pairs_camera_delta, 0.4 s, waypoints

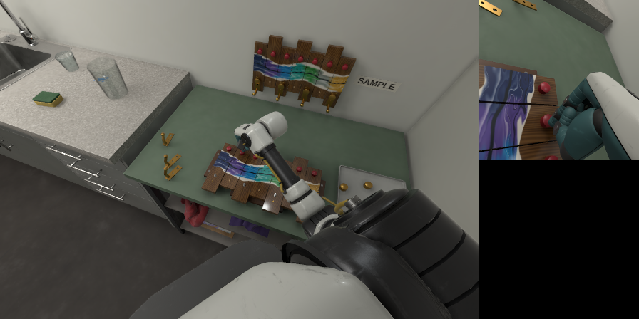R 14 -42 808, -1 58 82, -64 -63 44, 0, tips 21 43 80, 18 42 122, 6 44 74, -10 40 66, -22 39 60. Base. Head -31 54. Camera 685, 0 -59 -81

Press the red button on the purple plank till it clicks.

position x=+3 y=+5 z=-3 rotation rx=-0.2 ry=+1.0 rz=-0.6 thumb thumb_x=+0 thumb_y=+1 thumb_z=+0 index index_x=-3 index_y=+12 index_z=+3 middle middle_x=+0 middle_y=+0 middle_z=+0 ring ring_x=+0 ring_y=+0 ring_z=+0 little little_x=+0 little_y=+0 little_z=+1 | base forward=+0 left=+0 turn_left=+0.0
